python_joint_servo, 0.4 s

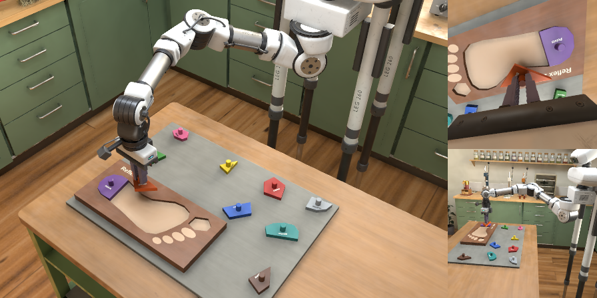R joints 50 110 -106 73 -66 81 22, 838 -152 100, 1 0 -100, -5 -100 -1, 14. Torso joints 604. Base. Camera 1407 553 1000, -59 -44 -67, -60 80 1
arm.servo_j([0.868, 1.925, -1.846, 1.276, -1.146, 1.420, 0.379])
arm.gripper.move(0.014)
torso.move(0.604)
base.move(0.000, 0.000, 0.000)

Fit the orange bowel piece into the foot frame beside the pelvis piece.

arm.servo_j([0.773, 1.903, -1.922, 1.053, -1.104, 1.443, 0.818])
arm.gripper.move(0.000)
